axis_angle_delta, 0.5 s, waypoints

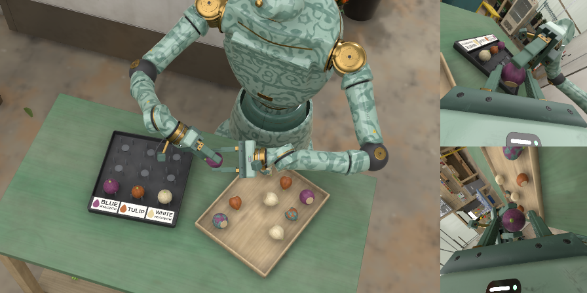R 585 -11 155, -4 85 -53, -26 -52 -81, 63. L 582 -1 153, 37 -91 -19, -76 -41 51, 46. Base. Camera 1446 366 1739, -49 -20 -85, -43 90 3

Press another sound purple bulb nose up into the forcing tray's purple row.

right position: 0.0 0.3 -0.2; rotation: 1.00 0.02 -0.07 0.4; gripper: 3.6
left position: 0.0 0.0 0.0; gripper: 7.7
base: 0.0 0.0 0.0
